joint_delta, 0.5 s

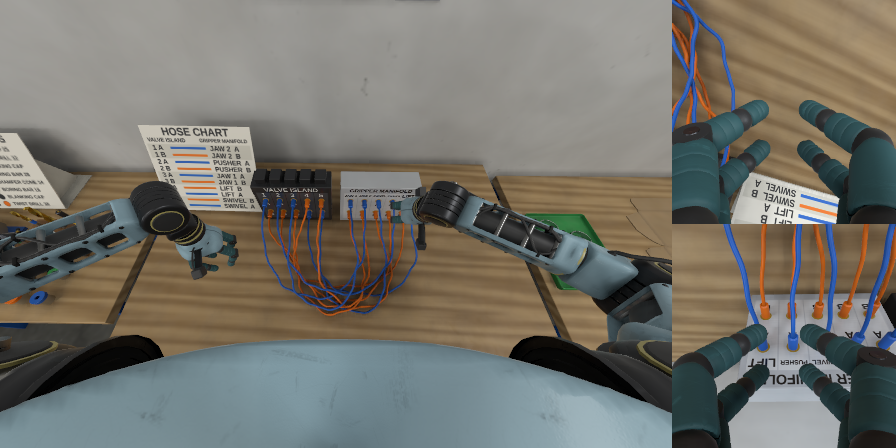R joints 37 56 -61 125 33 -78 -26, 463 -197 1046, 47 -1 -88, 2 100 0, 24, tips 19 -20 131, 19 20 131, -19 20 131, -19 -20 131. L joints 22 80 -43 134 69 -82 -19, 328 286 1051, 0 0 -100, -34 94 0, 22, tips 19 19 131, 19 -19 131, -19 -19 131, -19 19 131. Torso joints 891. Base. Head 0 60. Camera 120 1 1575, 51 0 -86, 0 -100 0

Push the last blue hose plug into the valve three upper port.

R486550527540592451534501t500500500i500500501m500500500r500500500 L500500500501500500500501t500500500i500499500m500500500r500500500 B500500500
